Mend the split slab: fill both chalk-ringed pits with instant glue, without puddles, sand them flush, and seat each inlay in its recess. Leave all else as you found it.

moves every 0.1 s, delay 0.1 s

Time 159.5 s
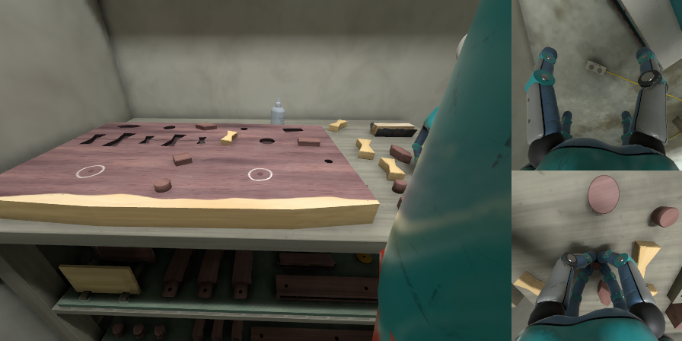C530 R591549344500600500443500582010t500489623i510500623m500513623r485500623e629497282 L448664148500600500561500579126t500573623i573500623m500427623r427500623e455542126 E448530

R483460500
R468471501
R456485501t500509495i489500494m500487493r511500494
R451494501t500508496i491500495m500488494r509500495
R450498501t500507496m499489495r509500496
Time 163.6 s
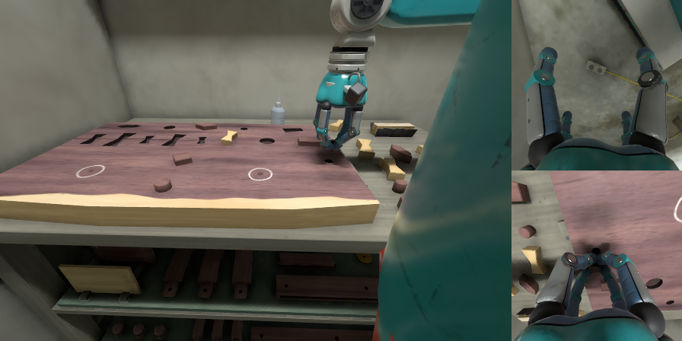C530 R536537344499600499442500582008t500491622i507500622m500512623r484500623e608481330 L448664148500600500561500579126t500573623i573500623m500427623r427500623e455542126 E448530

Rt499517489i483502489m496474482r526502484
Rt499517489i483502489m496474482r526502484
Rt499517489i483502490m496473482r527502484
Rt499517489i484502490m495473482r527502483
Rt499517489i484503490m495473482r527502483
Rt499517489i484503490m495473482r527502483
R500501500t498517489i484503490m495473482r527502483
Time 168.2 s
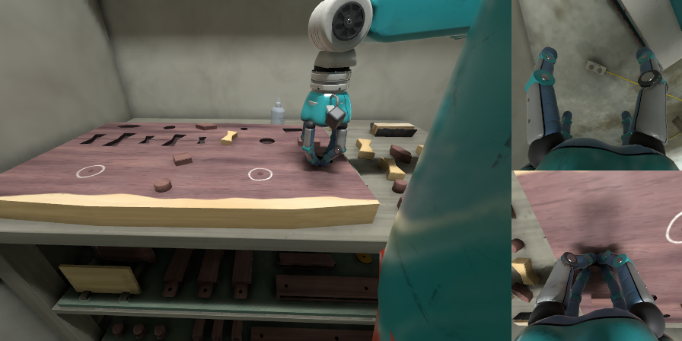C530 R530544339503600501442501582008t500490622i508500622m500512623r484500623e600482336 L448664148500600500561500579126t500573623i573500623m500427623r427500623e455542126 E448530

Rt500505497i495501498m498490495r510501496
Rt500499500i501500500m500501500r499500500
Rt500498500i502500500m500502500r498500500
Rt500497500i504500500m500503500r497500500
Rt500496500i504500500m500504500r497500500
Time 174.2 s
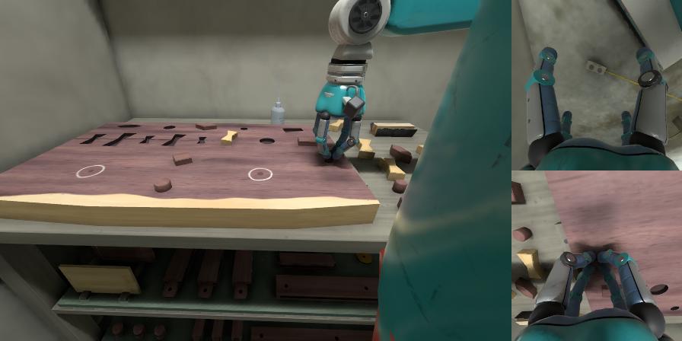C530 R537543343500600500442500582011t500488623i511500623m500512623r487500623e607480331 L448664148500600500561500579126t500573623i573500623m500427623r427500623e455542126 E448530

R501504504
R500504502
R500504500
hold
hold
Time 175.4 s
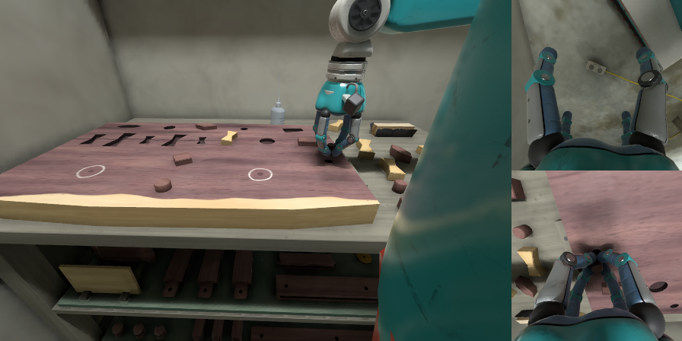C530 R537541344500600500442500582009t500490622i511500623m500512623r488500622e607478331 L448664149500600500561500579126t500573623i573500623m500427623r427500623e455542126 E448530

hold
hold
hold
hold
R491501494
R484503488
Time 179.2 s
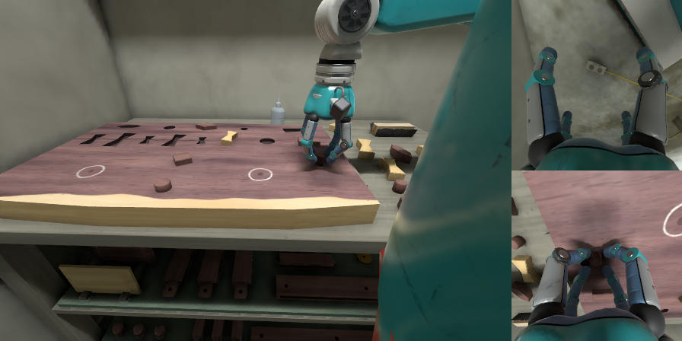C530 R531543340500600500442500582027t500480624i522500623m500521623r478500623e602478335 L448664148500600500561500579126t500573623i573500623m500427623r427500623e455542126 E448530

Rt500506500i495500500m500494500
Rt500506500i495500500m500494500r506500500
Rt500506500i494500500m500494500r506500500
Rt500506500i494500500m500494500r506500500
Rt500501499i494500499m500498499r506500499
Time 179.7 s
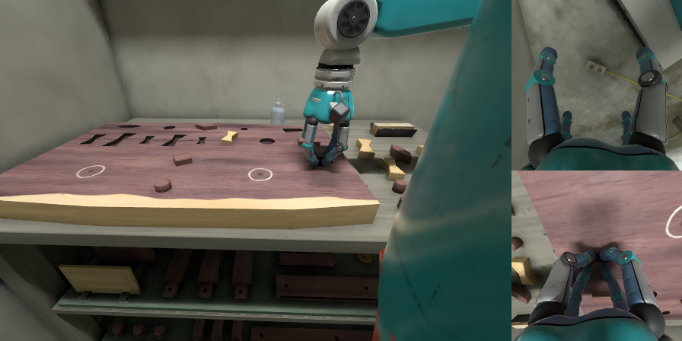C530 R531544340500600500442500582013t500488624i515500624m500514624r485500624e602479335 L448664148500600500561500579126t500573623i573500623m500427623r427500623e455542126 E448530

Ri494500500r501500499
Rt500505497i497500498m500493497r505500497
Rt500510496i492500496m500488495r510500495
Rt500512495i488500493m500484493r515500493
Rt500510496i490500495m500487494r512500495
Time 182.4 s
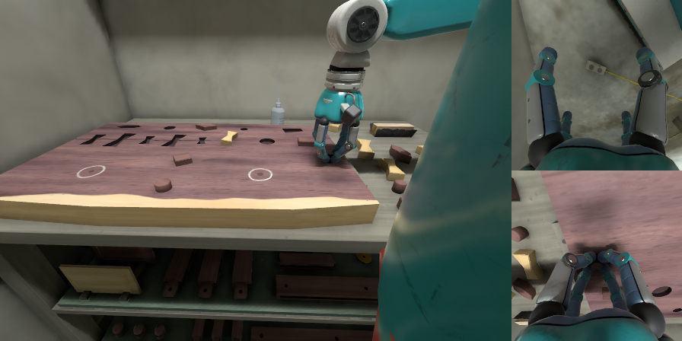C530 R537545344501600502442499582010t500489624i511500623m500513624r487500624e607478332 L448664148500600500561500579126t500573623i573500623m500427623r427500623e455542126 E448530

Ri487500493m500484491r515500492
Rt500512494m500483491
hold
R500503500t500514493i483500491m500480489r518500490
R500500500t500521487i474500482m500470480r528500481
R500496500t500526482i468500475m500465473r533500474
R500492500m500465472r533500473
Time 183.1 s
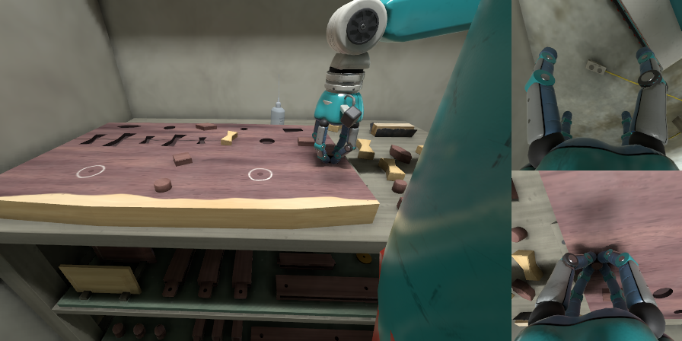C530 R537545344501600502442499582009t500490624i511500623m500513624r488500623e607478332 L448664149500600501561500579126t500573623i573500623m500427623r427500623e455542126 E448530

R500487500m500465472
R500483500t500523484i472500479m500467476r530500477
R500482500t500519488i477500484m500473482r525500483
R500488499
hold
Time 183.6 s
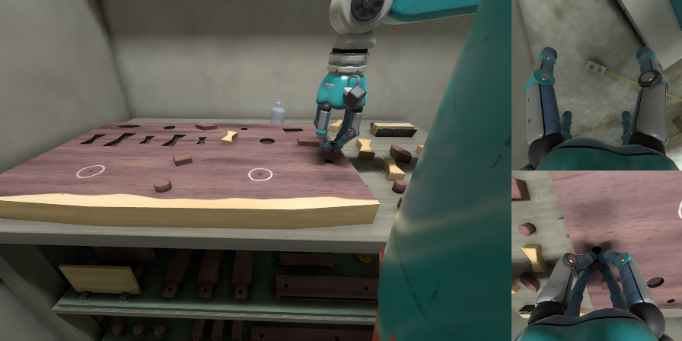C530 R537538344501600502442499582009t500490624i511500623m500513624r488500623e607476331 L448664148500600500561500579126t500573623i573500623m500427623r427500623e455542126 E448530

Rm500472482
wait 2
R500506498501500500500
R500512496e499499501
R500513496501500500500
R500511499
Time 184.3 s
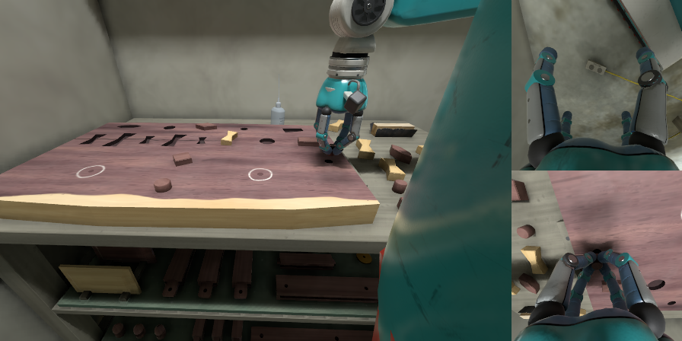C530 R537541343501600503442498582009t500490624i511500623m500513624r488500623e607476331 L448664148500600500561500579126t500573623i573500623m500427623r427500623e455542126 E448530

R501507502
R501504504
R501504503
R500506501t500521486i474500481m500469478r528500480
R501506500t500524484i471500479m500467475r531500478
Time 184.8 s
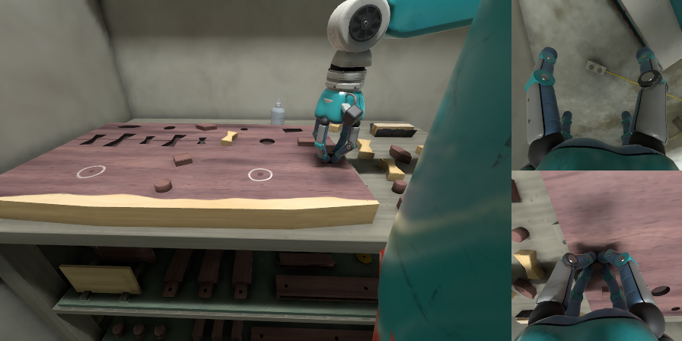C530 R537544344501600503442498582009t500490624i511500622m500513624r488500623e607476332 L448665149500600501561500579126t500573623i573500623m500427623r427500623e455542126 E448530

R501506501t500526482i469500476m500465472r533500474
hold
hold
R501502501t500525482
R501499501
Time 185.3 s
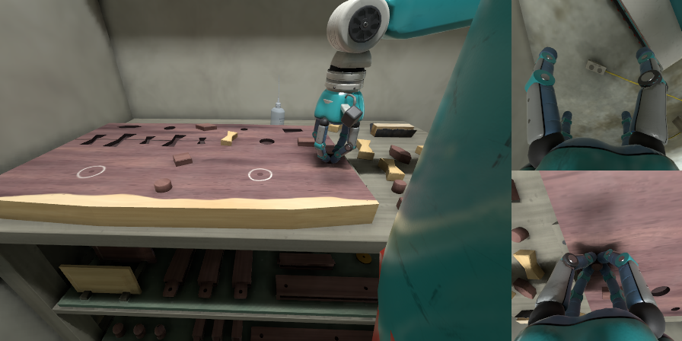C530 R537544344501600503442498582009t500490623i510500622m500512624r488500623e606476332 L448665149500600501561500579126t500573623i573500623m500427623r427500623e455542126 E448530

R501495501
R500489500
R500483499t500520487i475500483m500471480r527500481
R500482500t500519488i477500484m500473482r525500483
R500488500
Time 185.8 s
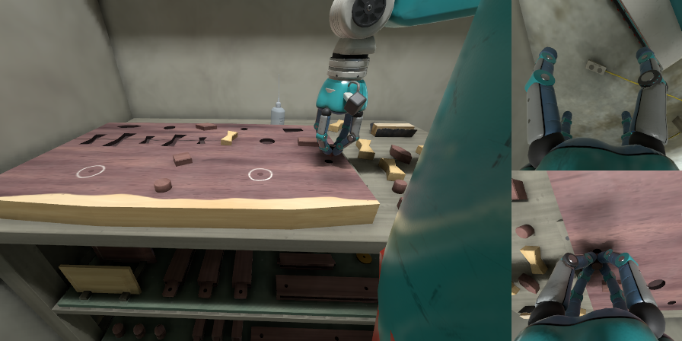C530 R537539344501600503442498582009t500490623i511500622m500512624r488500623e607475331 L448664148500600500561500579126t500573623i573500623m500427623r427500623e455542126 E448530

hold
hold
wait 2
R492500495
R485502490
R486506491
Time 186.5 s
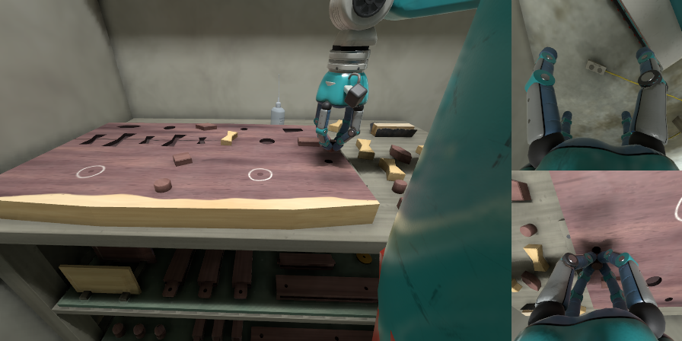C530 R535538343501600503442498582009t500490624i511500622m500513624r488500623e606473332 L448664149500600500561500579126t500573623i573500623m500427623r427500623e455542126 E448530

R492510494
R497512497
R499512498
R499507499e498502502
Re498499501
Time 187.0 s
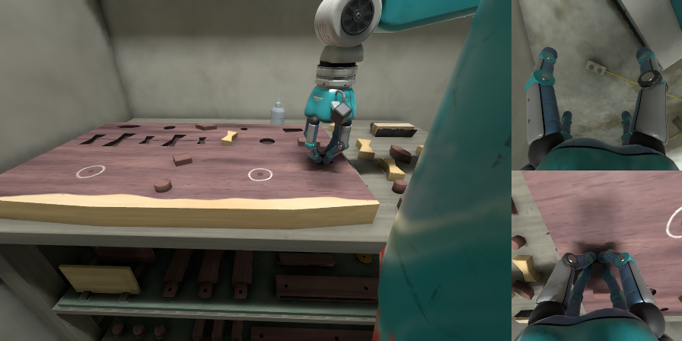C530 R531543340501600503442498582009t500490624i511500622m500513624r488500623e601474336 L448664148500600500561500579126t500573623i573500623m500427623r427500623e455542126 E448530

hold
hold
Rt500515492i481500489m500478488r520500489
Rt500505498i493500497m500492497r507500497
Rt500499500i501500500m500501500r499500500
Rt500498500i502500500m500502500r498500500
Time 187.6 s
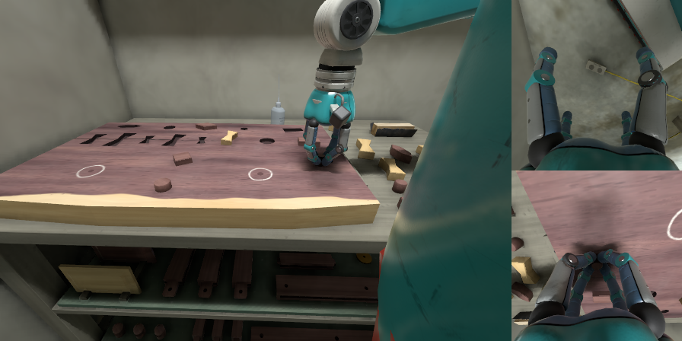C530 R531544340501600503442498582010t500489624i511500623m500513624r487500624e601474336 L448664148500600500561500579126t500573623i573500623m500427623r427500623e455542126 E448530

Rt500497499i503500499m500503499r497500499
Rt500496499i504500499m500504499r496500499
Rt500488499i512500500m500511499r489500499
Rt500488500
Rt500491500r492500500
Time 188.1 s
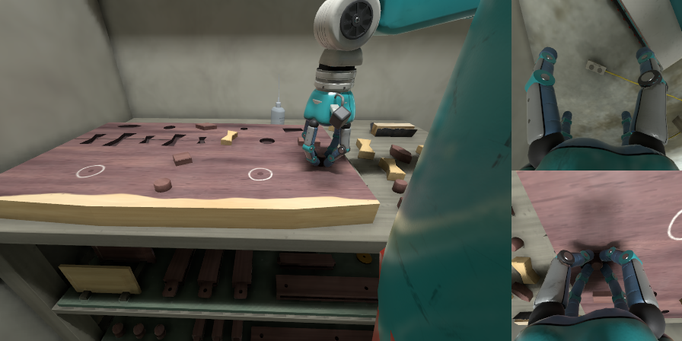C530 R531544340501600503442498582022t500483623i517500622m500518624r482500623e601474336 L448664148500600500561500579126t500573623i573500623m500427623r427500623e455542126 E448530

hold
Rm500501500
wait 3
R500498500
R500491500
R501484500
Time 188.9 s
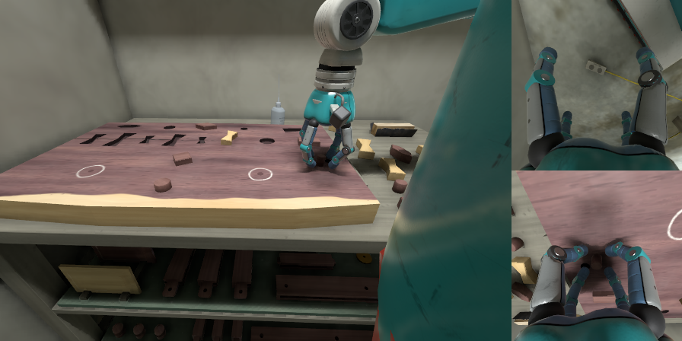C530 R531544340501600503442498582038t500474623i525500623m500526623r474500623e601474336 L448664148500600500561500579126t500573623i573500623m500427623r427500623e455542126 E448530

R501482500
R500484500
R500490500
hold
hold
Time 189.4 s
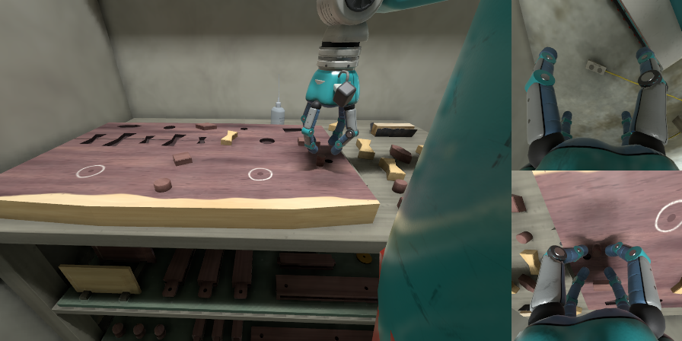C530 R531536340501600503442498582038t500474623i525500623m500526623r474500623e602469336 L448664148500600500561500579126t500573623i573500623m500427623r427500623e455542126 E448530

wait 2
R500497501499500500500
R499497502497500501500
R500502502
R500507501
R500506500
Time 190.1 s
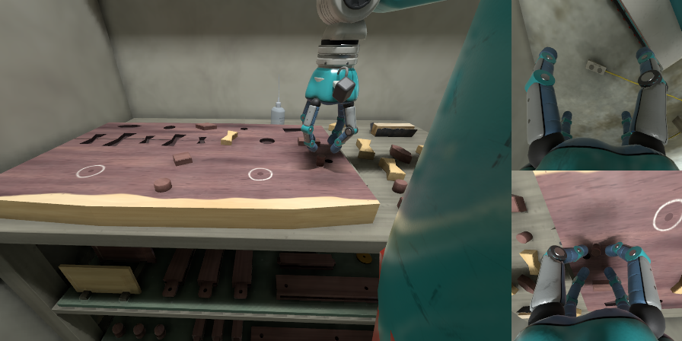C530 R531536340500600500442500582038t500474623i525500623m500526623r474500623e602470336 L448664148500600500561500579126t500573623i573500623m500427623r427500623e455542126 E448530

hold
hold
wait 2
R500504498t500506500i495500500m500494500r504500500
R500510497499500500500
R500511498t500506500r504500500
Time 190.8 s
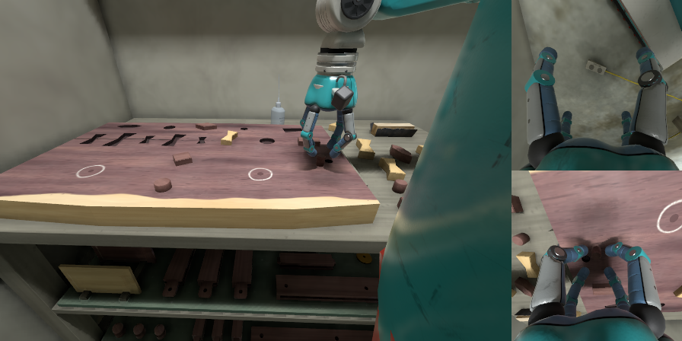C530 R531539340500600500442500582036t500475623i525500623m500525623r475500623e601470336 L448664148500600500561500579126t500573623i573500623m500427623r427500623e455542126 E448530

R500510500t500506500i495500500m500494500r505500500
Rt500506500i495500500m500494500r505500500
Rt500506500i495500500m500494500r505500500
R500499500t500506500i495500500m500494500r505500500
Rt500506500i495500500m500494500r505500500
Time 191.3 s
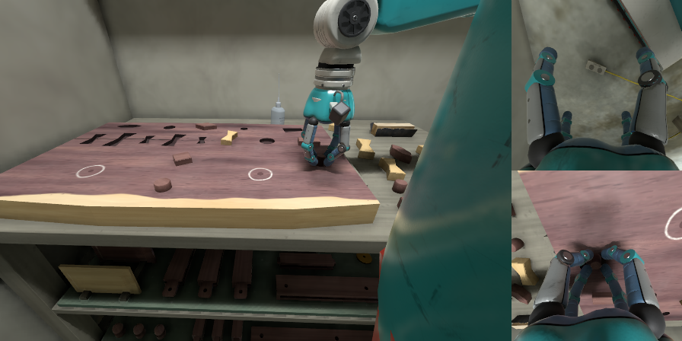C530 R531543340500600500442500582018t500485623i517500623m500516624r482500623e601473336 L448664148500600500561500579126t500573623i573500623m500427623r427500623e455542126 E448530

Rt500506500i495500500m500494500r505500500
Rt500500499i495500500m500499499r505500500
Ri495500500r500500499
Ri494500499r500500499
Rt500506498i496500498m500492497r506500498
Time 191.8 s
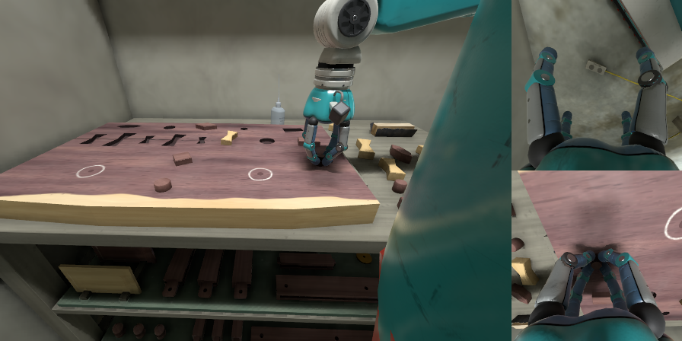C530 R531543340500600500442500582014t500487624i512500624m500514624r485500624e601473336 L448664148500600500561500579126t500573623i573500623m500427623r427500623e455542126 E448530

Rt500510497i492500495m500487495r512500495
Rt500510496m500487494r513500494
Ri492500495
R501497500
R502483501t500508496
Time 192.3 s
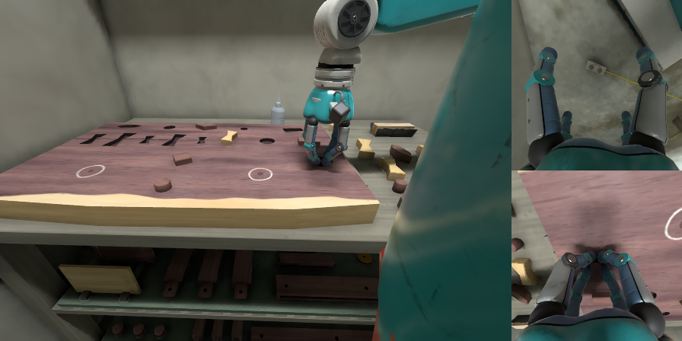C530 R531544340500600500442500582010t500489624i510500623m500513624r485500623e601473336 L448664148500600500561500579126t500573623i573500623m500427623r427500623e455542126 E448530

R504471503
R511481508
R518497512t500509496i491500495m499487494r513500494
R514503509t500508496i493500496m499488494r512500494
Rm499488494
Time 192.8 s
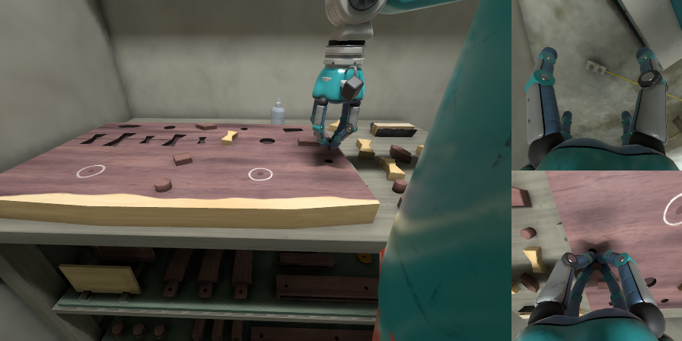C530 R535536343500600500442500582010t500489624i510500622m500513624r485500624e606471332 L448664148500600500561500579126t500573623i573500623m500427623r427500623e455542126 E448530

Rm499488494
Rm499487494
Rm499487494
Rm498487494
Rm498487494
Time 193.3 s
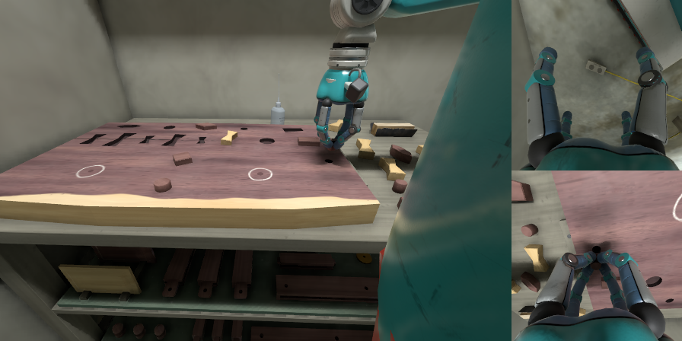C530 R537537344500600500442500582010t500489624i510500622m500513624r486500623e607472331 L448664148500600500561500579126t500573623i573500623m500427623r427500623e455542126 E448530

Rm498487494
Rm498487494
R500504500m498487493
R500509500m498487493r512500494
R500510500m498487493
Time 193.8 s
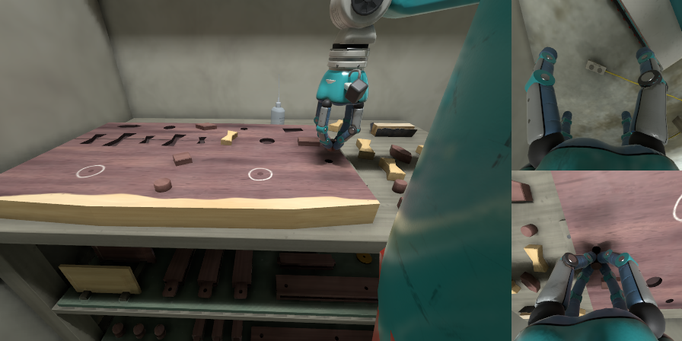C530 R537538344500600500442500582010t500489624i510500622m500513624r486500623e607472332 L448664148500600500561500579126t500573623i573500623m500427623r427500623e455542126 E448530

R500509499m498487493
R500507500m498487493
R500504500m498487493
Rm498487494
Ri493500497m498487494r513500494
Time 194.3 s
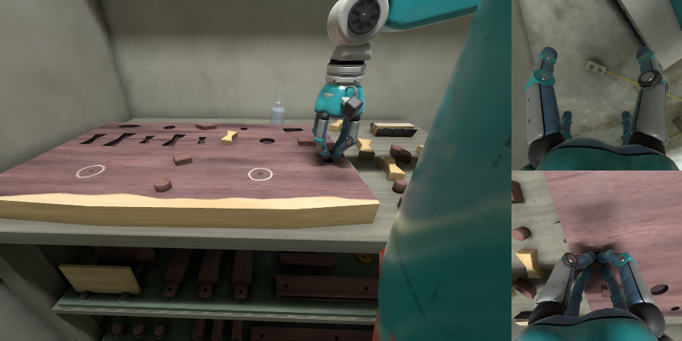C530 R536543344500600500442500582010t500489624i510500622m500513624r486500623e606472332 L448664148500600500561500579126t500573623i573500623m500427623r427500623e455542126 E448530

Rm498487494
Rm498486493
Rm498486493
Rm498486493
Ri492501496m498486493
R500500500i492501496m498486493r512501494
R500502500i492501496m498486493r512501494
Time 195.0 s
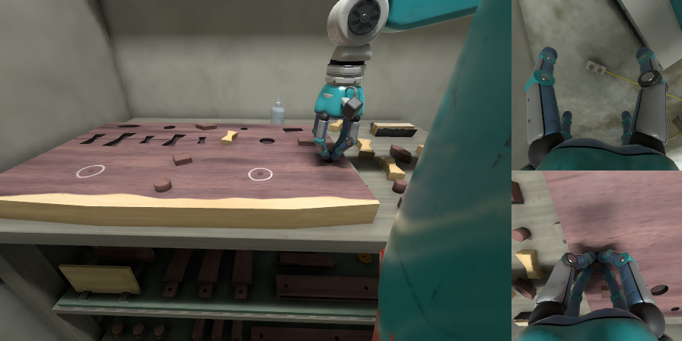C530 R536543344500600500442500582010t500489624i511500623m500513624r486500623e606473332 L448664148500600500561500579126t500573623i573500623m500427623r427500623e455542126 E448530

R501502500i493501496m498486493r512501494
R501502500i493501496m498486493r512501494
R500503500i493501497m498486493r513501494
R500504500i493501497m498486494r513501494
Ri493501497m498486493r513501494
